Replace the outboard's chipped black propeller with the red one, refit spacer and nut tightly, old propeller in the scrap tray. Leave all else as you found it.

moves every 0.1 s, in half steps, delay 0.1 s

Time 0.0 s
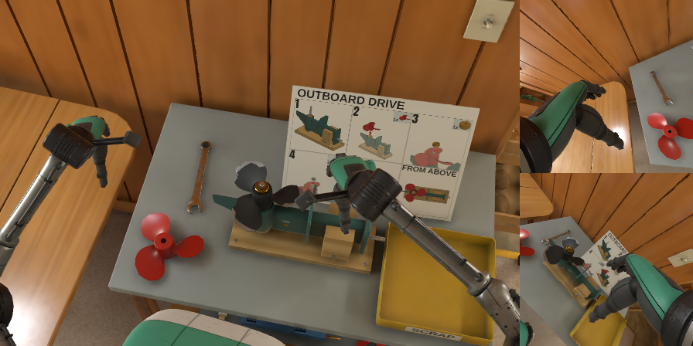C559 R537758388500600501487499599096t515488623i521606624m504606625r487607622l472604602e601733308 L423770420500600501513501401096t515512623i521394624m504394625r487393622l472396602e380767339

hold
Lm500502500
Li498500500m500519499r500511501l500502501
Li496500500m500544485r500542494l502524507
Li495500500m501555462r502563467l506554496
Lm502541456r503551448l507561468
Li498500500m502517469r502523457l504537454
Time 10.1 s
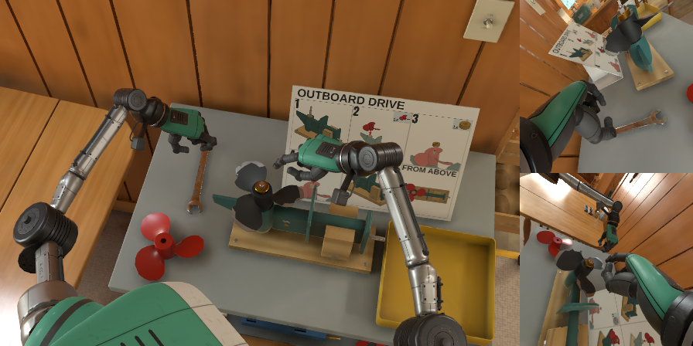C559 R524787418485598509418482554000t533578595i529610621m506540564r490538559l478537555e571769325 L463824457513599499401513499014t517474606i517434607m506456573r490460565l478461559e396790386

L503582500502516499500i500498501
L503578500
L502570499
L500556500
L500540500
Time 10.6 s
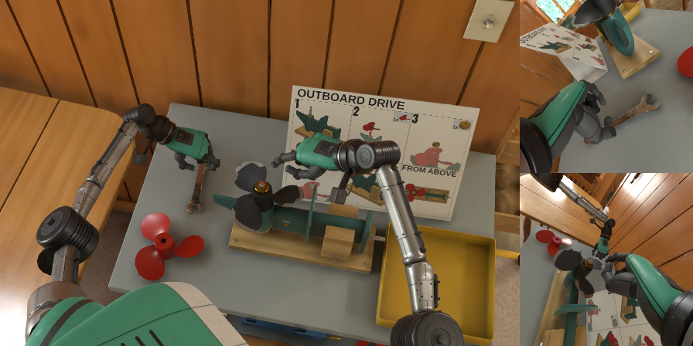C559 R524788419485598510417482554000t533578595i529610621m506540564r490538559l478537555e571769326 L464845457514599498402514512014t517473607i517432608m506456574r490460566l478461559e405795387

L500528500
L500514500
L500504500
L500500500
hold
hold
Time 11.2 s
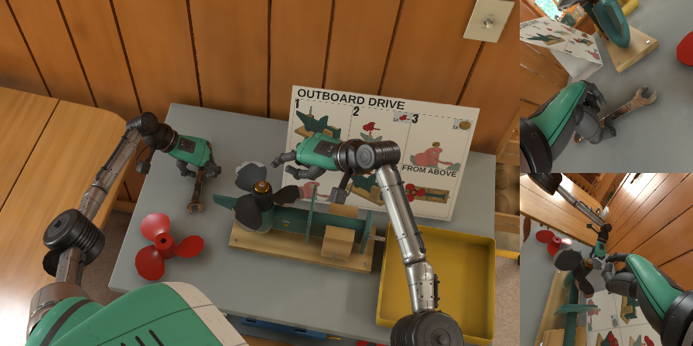C559 R524788419485598510417482554000t533578595i529610621m506540564r490538559l478537555e571769326 L464852457514599498402514512014t517473607i517432608m506456574r490460566l478461559e408797386

hold
hold
hold
L500498500
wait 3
L499514498500498500500
L497528500500496500500
L497530500
L500518500
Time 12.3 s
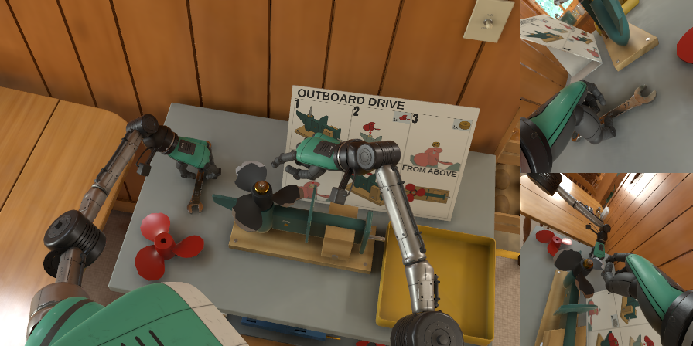C559 R524788418485598510417482554000t533578595i529610621m506540564r490538559l478537555e571769326 L463855457514599498401514510014t517473607i517432608m506456574r490460566l478461559e408798386

L502510499
hold
Lt500501500
L500506500
hold
hold
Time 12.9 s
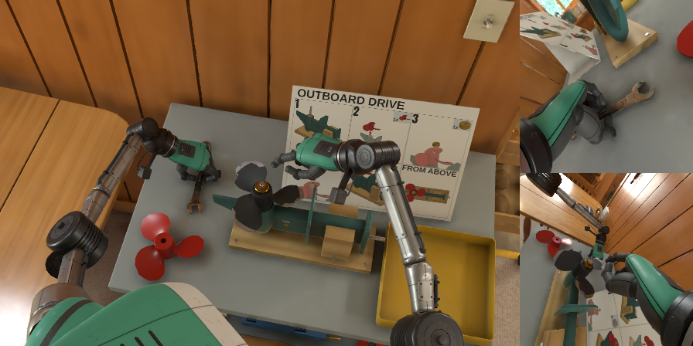C559 R524788418485598510417482554000t533578595i529610621m506540564r490538559l478537555e571769326 L463857457514599499401514510014t517473606i517432608m506456574r490460566l478461559e409798386

hold
hold
Lt501501502
L500506497
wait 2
Lt501498501i500503500
Lt500496501i500505500
